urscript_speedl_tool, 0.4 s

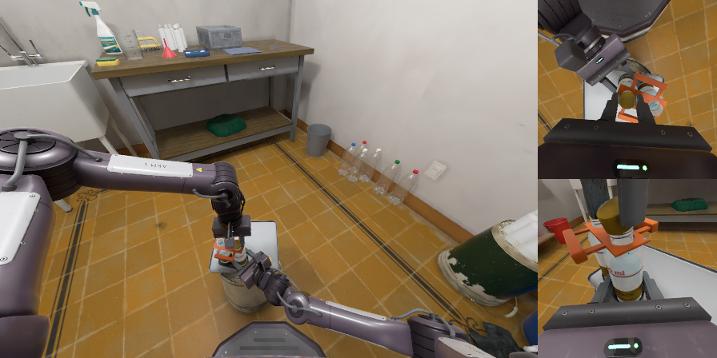R -111 688 288, -66 39 64, 70 0 72, 49. L -110 579 284, 1 100 -9, -100 0 -6, 30. Base. Camera 1149, 0 69 72, 100 0 0

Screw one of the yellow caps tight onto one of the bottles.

speedl(in_tool([0.000, 0.000, 0.000, 0.00, 0.00, 0.00]), a=5) # right
rq_move(149) # right
speedl(in_tool([-0.018, 0.000, 0.007, -0.01, 0.57, 0.00]), a=5) # left
rq_move(206) # left
set_base([0.000, 0.000, 0.000])
